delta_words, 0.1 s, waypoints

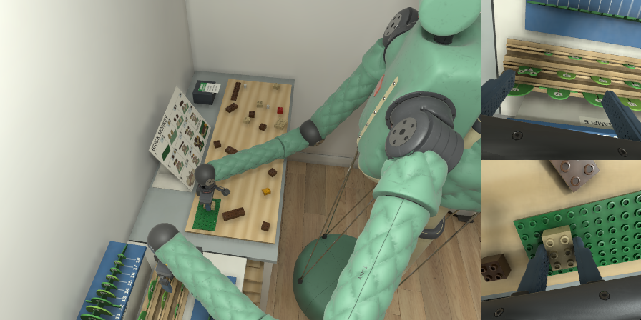R -145 1305 847, 0 100 0, -13 0 -99, 31. L -213 1084 457, 0 100 0, -23 0 -97, 110. Base. Camera 2112, -1 77 64, 100 1 0

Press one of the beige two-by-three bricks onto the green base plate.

R away 1 tipaway 0 close 10 L right 0 tipaway 0 B500500500
